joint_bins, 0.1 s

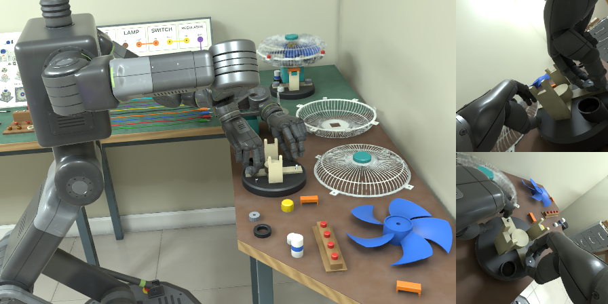R joints 96 16 -120 106 -106 96 -18, 410 -121 45, 0 0 -100, 36 -93 0, 15, tips 11 31 124, 24 60 125, 5 62 125, -10 43 55, -22 42 51. L joints 48 10 -52 62 110 -43 -75, 536 -111 51, 12 -61 -78, -15 77 -62, 29, tips 15 -25 124, 24 -69 125, 6 -69 126, -10 -40 66, -21 -39 60. Torso joints 313. Camera 110 -1194 688, 19 86 -47, 96 -26 -7

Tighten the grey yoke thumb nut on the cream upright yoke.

127 127 129 126 130 129 129 1 128 128 128 128 128 128 128 128 128 128 128 128 128 128 128 128 128 128 128 128 128 128 123 128 128 128 128 128 128 128 128 128 128 128 128 128 128 128 128
